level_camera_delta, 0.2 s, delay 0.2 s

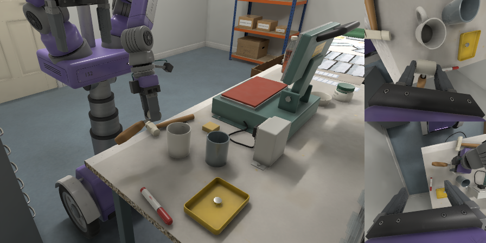R -210 137 577, 0 100 0, 68 0 74, 94. L -87 385 694, 17 96 -24, 44 -29 -85, 47. Camera 534, 1 50 86, 100 -1 0

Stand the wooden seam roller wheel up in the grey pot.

R500500500 L563457491505515470490
